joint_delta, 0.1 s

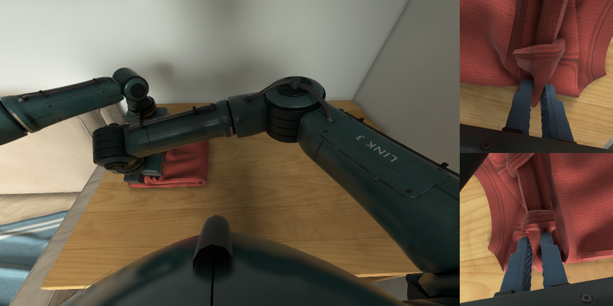R joints 90 -17 -101 79 65 -75 106, 419 205 45, 43 14 -89, -3 -98 -17, 12. L joints 87 39 -91 85 80 -80 -135, 559 204 45, 17 0 -99, 4 100 1, 12. Torso joints 261. Base. Head -4 47. Camera 109 -5 438, 68 -5 -73, -7 -100 0

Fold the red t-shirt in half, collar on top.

R499511504512498506504504 L502492496500494494508520 B500500500
